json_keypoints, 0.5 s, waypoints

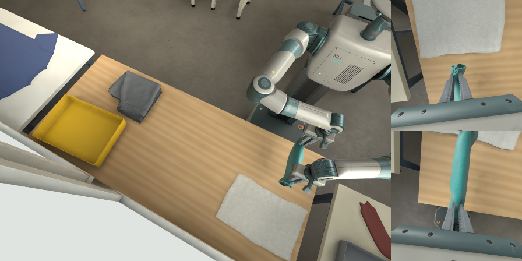R 479 26 969, 0 0 -100, 5 -100 0, 12. L 694 41 970, 0 0 -100, 5 -100 0, 14. Base. Camera 1076 -322 1986, -34 -17 -92, -49 87 1
{"right": {"points": [478.7, 26.3, 1088.6, 477.9, 42.3, 968.6, 479.4, 10.2, 968.6]}, "left": {"points": [694.4, 41.1, 1089.9, 694.9, 24.1, 969.9, 693.1, 57.8, 969.9]}, "base": [0.0, 0.0, 0.000]}

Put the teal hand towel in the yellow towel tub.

{"right": {"points": [548.1, -59.0, 1131.9, 539.1, -48.7, 1012.0, 555.4, -69.4, 1011.8]}, "left": {"points": [711.9, 74.6, 1133.3, 720.4, 63.4, 1013.3, 703.2, 85.1, 1013.3]}, "base": [0.0, 0.1, 0.000]}
